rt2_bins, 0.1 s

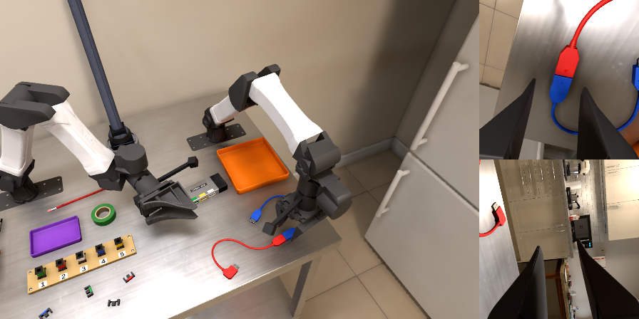R 402 106 940, 96 29 -4, 2 6 100, 36. L 510 310 870, -3 -2 -100, -98 -19 3, 47. Camera 871 10 1601, -63 29 -72, 42 91 0

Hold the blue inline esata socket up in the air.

0 128 130 128 130 127 126 134 128 128 128 128 128 128 95
